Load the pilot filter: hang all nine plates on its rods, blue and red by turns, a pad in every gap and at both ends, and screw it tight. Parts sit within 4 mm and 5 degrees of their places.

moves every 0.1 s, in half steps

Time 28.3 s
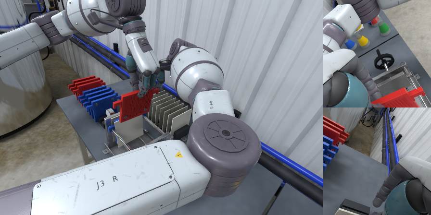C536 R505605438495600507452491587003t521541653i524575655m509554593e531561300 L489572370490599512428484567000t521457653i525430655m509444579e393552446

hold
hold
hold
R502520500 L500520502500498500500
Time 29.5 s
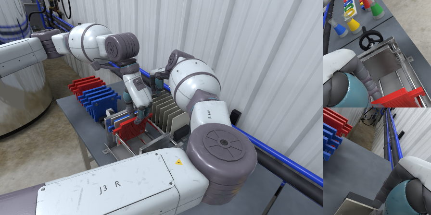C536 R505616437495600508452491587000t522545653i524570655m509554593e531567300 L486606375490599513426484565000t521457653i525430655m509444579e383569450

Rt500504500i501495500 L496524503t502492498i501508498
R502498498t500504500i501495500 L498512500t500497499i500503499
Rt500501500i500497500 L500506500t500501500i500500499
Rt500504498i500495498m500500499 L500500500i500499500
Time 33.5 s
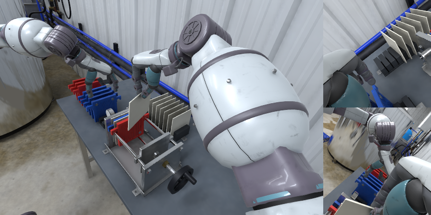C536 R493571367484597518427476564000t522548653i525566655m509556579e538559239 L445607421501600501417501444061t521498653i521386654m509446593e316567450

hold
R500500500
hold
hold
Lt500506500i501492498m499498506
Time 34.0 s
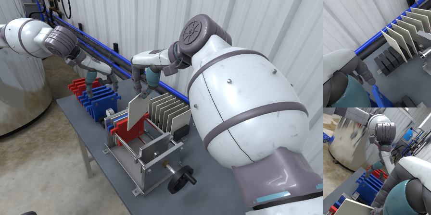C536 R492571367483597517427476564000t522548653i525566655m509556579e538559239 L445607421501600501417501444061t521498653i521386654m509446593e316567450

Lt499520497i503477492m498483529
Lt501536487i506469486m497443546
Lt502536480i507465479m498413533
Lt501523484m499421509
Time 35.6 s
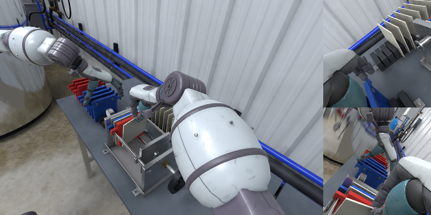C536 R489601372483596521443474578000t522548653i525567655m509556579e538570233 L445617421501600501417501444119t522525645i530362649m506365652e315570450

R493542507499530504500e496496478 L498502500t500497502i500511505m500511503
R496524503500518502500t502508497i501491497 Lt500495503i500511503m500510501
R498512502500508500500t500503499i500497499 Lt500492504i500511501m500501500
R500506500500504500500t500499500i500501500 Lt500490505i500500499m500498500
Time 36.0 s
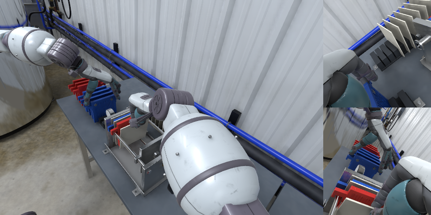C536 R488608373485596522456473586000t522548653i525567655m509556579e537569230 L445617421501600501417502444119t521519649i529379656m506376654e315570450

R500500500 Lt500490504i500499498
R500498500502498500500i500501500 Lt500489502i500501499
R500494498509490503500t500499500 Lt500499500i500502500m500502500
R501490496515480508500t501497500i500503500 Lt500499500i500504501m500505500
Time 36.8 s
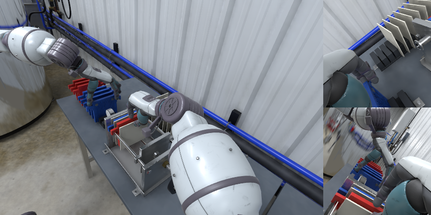C536 R485605375473590534444457570004t521540653i524575654m509554587e537579230 L445617421501600501417502444108t522509653i529387656m505373654e315570450

R474498529505494503500t500501500m500500503e507502529
R485496517m500500503e503498520
R495488505500500500500 Lm501510501
R502478502m500500502 L502502500
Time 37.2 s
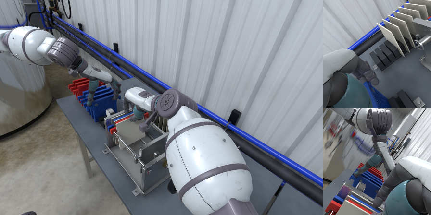C536 R481604379471589535443455568004t521541653i524575654m509555591e538579235 L445617421501600501417501444107t522510653i529391655m505374654e315570450

R508470513497502496500m500500502
R513466530493504495500
R526474556489508494500
R538488579486510492500e509460580 L500500502
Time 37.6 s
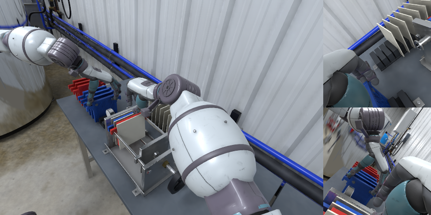C536 R485597385475592531443460572004t521541653i524575654m509555592e539574243 L445617421501600501417501444107t521510653i529391655m506374654e315570450

R544496594486510490500e506458596 L500492502
R547498600486510488500e501458601 L500478500
R547498600486510488500e495460604 L500454500
R547498600486510488500e490464607 L500434500
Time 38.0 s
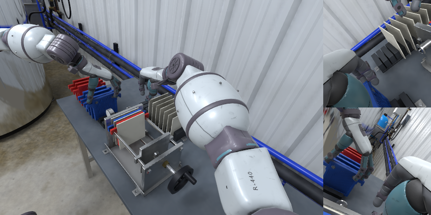C536 R495597405483596522446472579004t521541653i524575654m509555592e540566264 L445612421501600501417501444107t522510653i529391655m506373654e315568450

R547510598486510488500e485466602 L500412500
R547520596486512488500 L502398500
R540528582488510488500 L504392497
R532534570490508490500 L507394493e527458506
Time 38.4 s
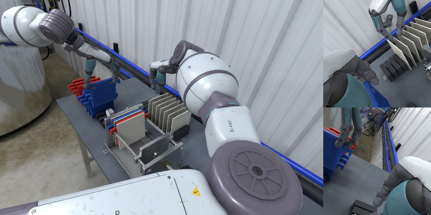C536 R505601425490599512450485585004t521541653i524575654m509555592e536561286 L445592421501600501417502444107t522510653i529391655m506373654e318562450

R525530551492506491500 L520400476
R518520532495506495500 L536414459
R511512514 L552444438e595458512
L567468426e609460510
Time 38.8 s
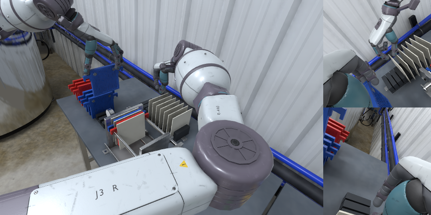C536 R509605432494600507453491588004t521541653i524575654m509555592e533561295 L450575415502600501417502444107t522509653i529391655m506373654e333552453

R500502500502500498500 L571488419e618464504
L571496419e619468498
L569500419e614470493
L569500419e613472487
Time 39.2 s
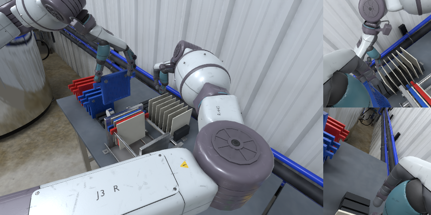C536 R509605433495600508453491588004t521541653i524575654m509555592e533561295 L466572397501600501417501444107t522509653i529391655m506373654e358545452

L569500419e614476481
L569500419e613474473
L561500429
L551498441
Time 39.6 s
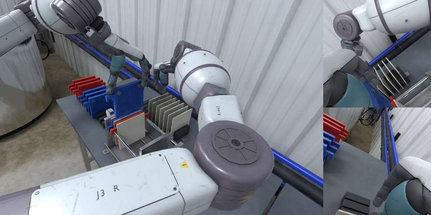C536 R509606433495600508453491588004t521541653i524575654m509555592e533560295 L480572380501600501417501444107t522509653i529391655m506373654e382540447

L535498457
L522500474
L510500488
hold
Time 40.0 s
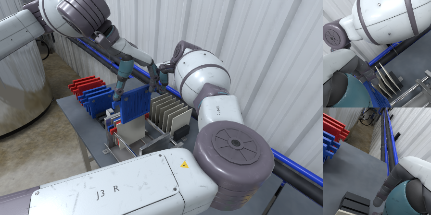C536 R509606432495600508453491588004t521541653i524575654m509555592e533561295 L488572372501600501417501444107t522509653i529391655m506373654e391539443

Lt499490502
hold
R500502500 L498502500
R502518498 L494520503500502498500
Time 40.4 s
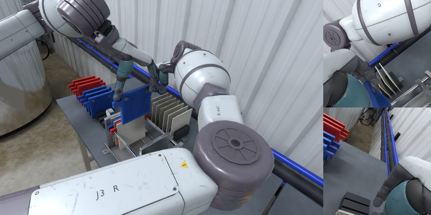C536 R509606433495600508453491588004t521541653i524575654m509555592e533561295 L487572372501600501417502444107t522509653i529391655m506373654e391539444

R502536498498500500500e502514500 L491542508500504498500e480522516
R500540500e500514502 L491572508e484538515
R500530502e500512502 L497592505e494550513
R500522502e500510500 L496598503498500500500e496554513
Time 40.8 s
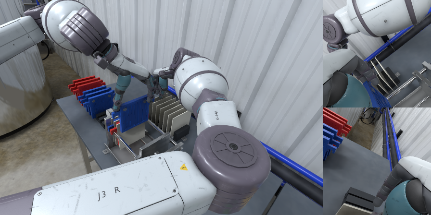C536 R509612432495600507453491588004t521541653i524575654m509555592e533564295 L486584373502600501416502445107t522509653i529391655m506373654e389547446

R502516500t500501500e500508500 L495588505e494550511
R500508498t500505500i500497500e502504498 L493568507e489542508
R502506498e501504496 L491552508e489532508
R502502498t500504500i500497500e502502498 L491536508e485522507
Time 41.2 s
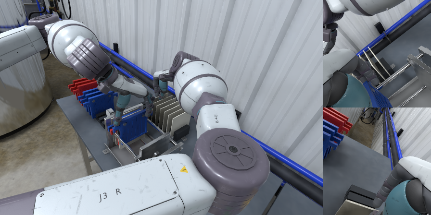C536 R509615432495600507453491588000t521545653i524573655m509555592e533565295 L485603374502600500416502445107t522509653i529391655m506373654e387556448

R502500498t500504500i500497500e500502500 L490530510
R502500498t500504500i500497501e500500500 L491520510
Rt500504500i501497500e501500496 L493514507
Rt500504500i501495500 L497510505
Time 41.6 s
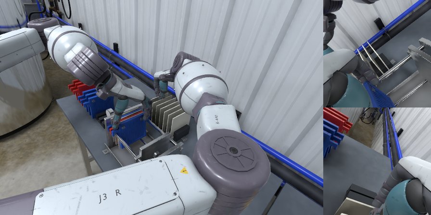C536 R510615432495600507453491588000t521549653i524571655m509555592e534565294 L483608376502600500416502445107t522509653i529391655m506373654e384559450

R500500500t500502499i500496499 L498508502t498493502m500509501
R500492500t501506498i501493498m500499498 L498506502t499498500m500503500
R500484500t501511496i502489496m500499496 Lt500499500m500499500
R500468500t501512496i502489496 L500504500t500499500i500499500
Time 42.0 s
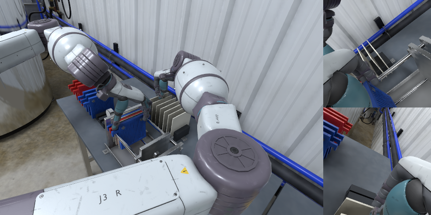C536 R510614432495600507453491588000t521549653i525568655m509554590e534564294 L483609376502600500416502445108t522510653i529391655m506372654e384560450

R500454500i502489496m500500496 L500500500t500501500i500498500m500499500
R500438500m500500496e498468498 L500498500m500499500
R500430500t502512496m500500496e496462501 L500494500t500502499i500496500m500497500
R500426500m500500496e494460503 L500482500t500506497i500490500m500494498
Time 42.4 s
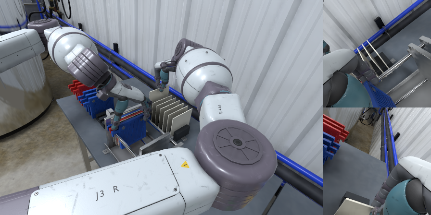C536 R510601432495600507453491588000t521550653i525568655m509554585e533558294 L483608376502600500416502445112t522512652i529388655m506370654e384559450

R498426500e493460507 L498470500t499511495i500484499m500492496
R500424500m500500496e493466507 L497460505t499511495i500481495m500492495
R499426496e494464501 L490454512t499504498i500487495m500495498
R498428486500498500500e497464492 L473456533t500499500i500493496m500499500
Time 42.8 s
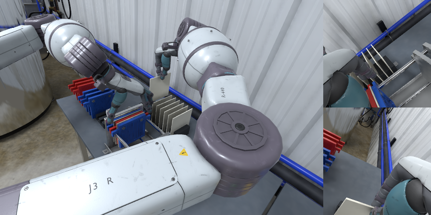C536 R510585431495600507453491588000t522550653i525568655m509554581e532550295 L482600378502600500416502445119t522523648i529370653m506361649e382555450

R494432475500496500500m500501498e501470482 L452466555m500502501
R487442462502492502500e507484470 L437480572
R485454448502490502500e511490458 L432492578t500499500i501495497m500502501
R485472436502490502500e515498447 L430500579i501495497
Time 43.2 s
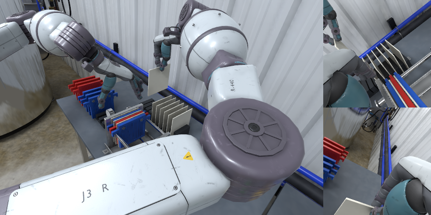C536 R507573423494599509448490585000t522550653i525568655m509555579e533546289 L470595392502600500416502445119t522520648i529369653m506363651e360555454

R484486430503490504500e517504442 L432500580502498502500i501495497
R481496426501488504500 L432500580i500495497
R481500426501488504500 L432500580i500495497
R481502426500488502500 L431500581i500495497e379512482
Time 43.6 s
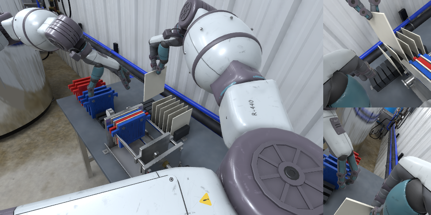C536 R503571408492599510442487580000t522550653i525568655m509555579e536548275 L455595409502600501417502445119t522519648i530369653m506364651e333559453

R481502426500488502500 L431500581i500495497
R479500426501488504500 L432498580i500495497
R481504426501488504500e508514438 L432502578i500495497
R482502428503488504500 L432502580500498500500i500495497
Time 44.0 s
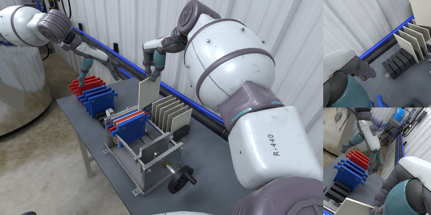C536 R499571392490599512436485575000t522550653i525568655m509555579e538551262 L440595427502600501417502445119t522520648i529369653m506364651e308563447

R482502428501488504500 L430506579i500495497
R481500426500488502500 L432516578i501495497
R482502428500490502500e500512439 L437530573i501495497
R483502436501490504500e499510443 L446542562i500495497
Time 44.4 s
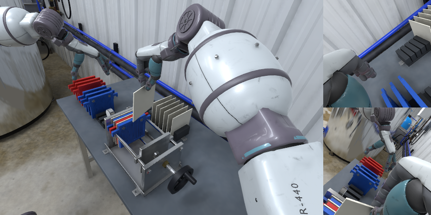C536 R495571376488599513430483569000t522550653i525568655m509555579e539554248 L425599443502600501417502444119t522520648i530369653m506364651e289566438

R487502447501492504500 L458544550i500495497
R492502463500494502500 L470536538i500495497
R494502477498496502500 L480524526i500495497
R496502489 L490514512i500495497
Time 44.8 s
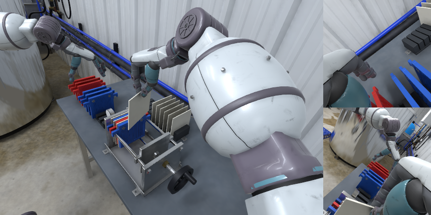C536 R492571368486598513427481566000t522550653i525568655m509555579e538556241 L418607452502600501417502444119t522520648i529369653m506364651e281568433

R499502496498498500500t503512496i501489496m500501500 Li500495497
R500500500 Li501495497
Li501495497
Li501495497
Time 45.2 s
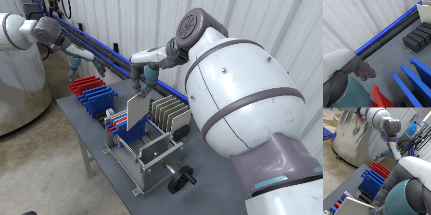C536 R492571367486598512427482565000t522550653i525568655m509556579e538556241 L418607452502600501417502444119t522520648i530369653m506364651e281568433

Li500495497
R502512500502500502500 L500510500i500495497
R505532495509496503500 L500528498502498500500i500495497
R504560497509496505500e500538476 L502538498i500495497
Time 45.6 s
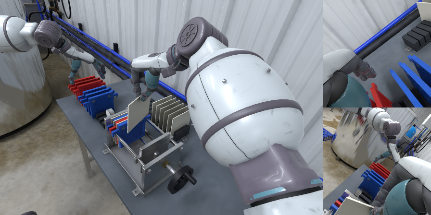C536 R493575367485598516426478563000t522550653i525568655m509556579e538559239 L418611452502600502417502444119t522520648i530369653m506364651e280568433

R497586505e500538488 L502536498i500495497
R490602512500508502500e500534486 L500526500i500495497
R486608515498524502500e498532474 L498522500i500495497
R486594513498536502500e495520470 L498512500t500498502i500506502m500503502
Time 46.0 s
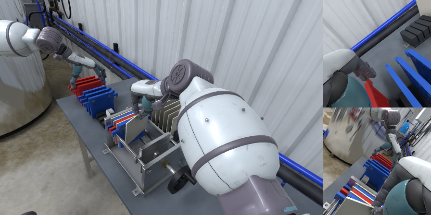C536 R491597370485597517434477572000t522550653i525568655m509556579e538566236 L418617452502600502417502444119t522520648i529370653m506364651e280569432

R489574508498540502500e494508466 L500506500t500495503i500507501m500507503
R493552505498534502500 Lt500492504i500505501m500509503
R495534505500524502500 L500502500t500490503m500510501
R499518504500514500500t502506498i501495498 Lt500489502i501497498
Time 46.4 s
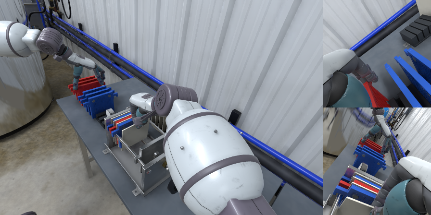C536 R489608371487597519451477584000t522550653i525568655m509556579e537568231 L418617452502600502417503444113t522511652i529382657m506374654e280569432

R500508502500506500500t499500500i500499500 Lt500497500i501495498m500500501
Rt500499500i500501500 Lt500505499m500499501
R500500500t500499500 Li500495498
R500496498507494503500t501499500i500501500 Lt500490502i500493498m500503500
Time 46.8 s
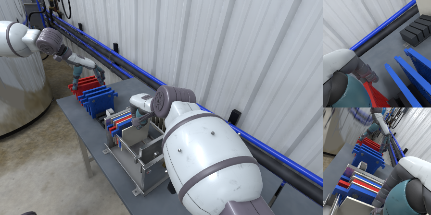C536 R489608371487597519453477585000t521548653i524570655m509556579e537568231 L418617452502600502417503444117t522515652i530382657m506372655e280569432

R499490496515486508500t501499500i500501500 Lt500482503i500496499m500504500
R499488496520482513500t500495500i499505500m500500501 L500494500t500502500i500492498m501500500
R498490498523480514500t500494500m500501504 L500482500i500496498m500501500
R490492510520482513500m500498508 L500466500m500501500
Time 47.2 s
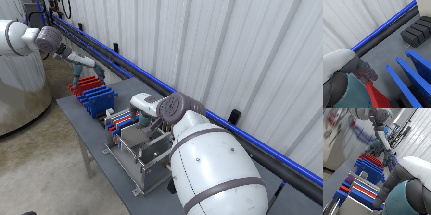C536 R488606371477593530445463575001t522544653i524574655m509556580e536575227 L418616452502600502418503444118t522513652i530377655m506372654e280568432

R480494524516488509500i500501500m500498510e503522518 L500446500i500502499
R476496528509494505500t500499500e505510528 L500426500i500504500
R483498519502498502500m500500503e504504522 L500408502t499494502i500501500m500502500
R491494510m500500503e502502514 L502398500t500488503i500504501m500505501
